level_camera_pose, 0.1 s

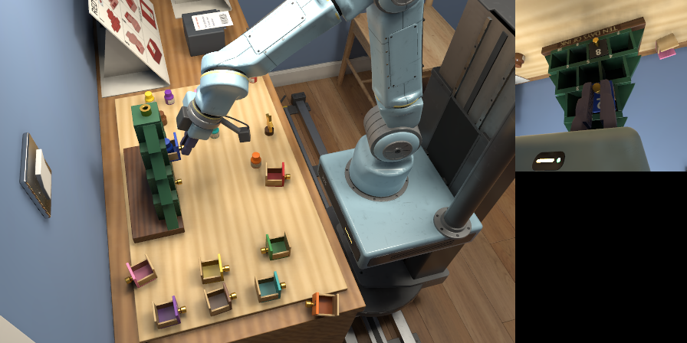R -144 702 600, -45 89 -9, 21 0 -98, 11. Camera 1678, 0 79 61, 100 0 0
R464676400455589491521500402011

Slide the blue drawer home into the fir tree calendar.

R462676399455589491521500402000
